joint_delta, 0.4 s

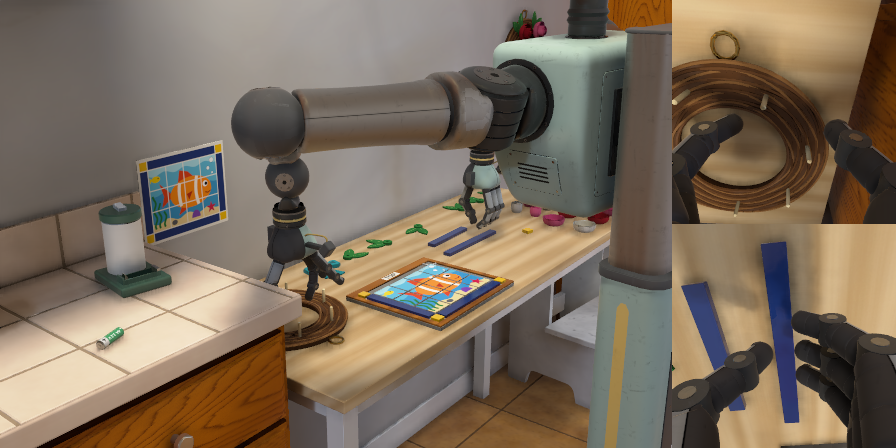R joints 101 49 -125 99 -62 3 -47, 518 -316 778, 1 0 -100, -99 -11 -1, 15, tips 0 -17 145, 23 14 147, 0 16 146, -23 15 146. L joints 108 78 -122 125 -75 -5 52, 380 385 821, 1 -2 -100, -12 99 -2, 60, tips 0 39 145, 23 -101 131, 0 -38 147, -23 -102 129. Torso joints 672. Base. Camera -686 1192 1410, 72 -62 -32, -66 -75 -3

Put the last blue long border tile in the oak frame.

R469472507501516479530496t500504499i500497500m500498500r500497500 L500500500500500500500499t500501500i500497497m500500500r500500500 B500500500
